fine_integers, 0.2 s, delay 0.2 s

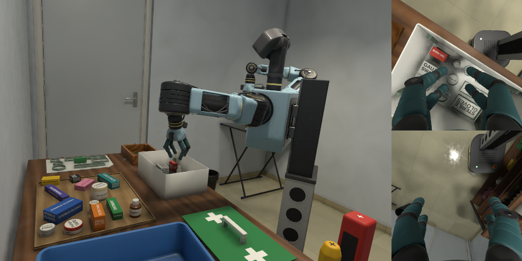R 263 -395 328, 0 0 -100, 0 100 0, 112, tips 19 -66 131, 19 66 131, -19 66 131, -19 -66 131. L 403 144 117, 1 -25 -97, -100 -1 -1, 33, tips 19 25 131, 19 -24 131, -19 -24 131, -19 24 131. Base. Camera -146 1064 439, 44 -88 -19, -88 -47 8
26333,-39460,32769,13,-31389,-22,11170,1858,-6584,13116,1857,6569,13122,-1857,6569,13122,-1857,-6568,13122,40259,14443,11658,21020,-20781,2749,3283,1859,2473,13138,1857,-2430,13112,-1857,-2435,13110,-1857,2424,13134,0,0,0

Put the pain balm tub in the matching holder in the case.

26318,-39460,32778,13,-31404,-10,11170,1858,-6583,13117,1857,6567,13123,-1857,6567,13123,-1857,-6567,13123,41593,24261,15554,22809,-19226,1986,3655,1859,2640,13132,1857,-2661,13151,-1857,-2646,13108,-1857,2691,13173,-2,3,1
